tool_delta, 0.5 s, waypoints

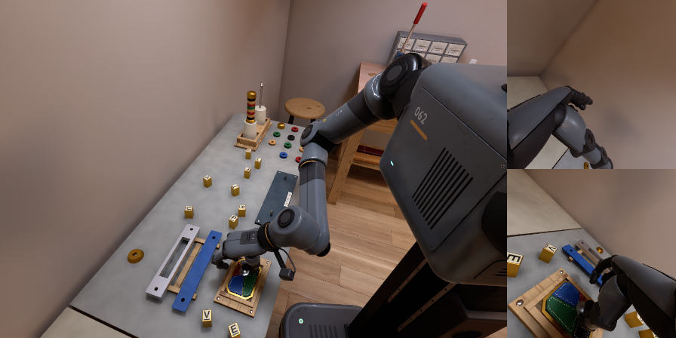R -18 614 334, -12 99 3, -98 -12 15, 18, tips 17 22 108, 26 70 109, 6 44 75, -13 40 66. L -111 230 22, -41 16 90, 88 -19 44, 96, tips 17 13 122, 29 -106 123, 6 -107 125, -18 -107 121. Base. Camera 1519, 3 65 76, 100 -5 0

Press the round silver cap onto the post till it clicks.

R500499509500500500501t500499500i500500500m500500500r500500500 L500500500 B500500499
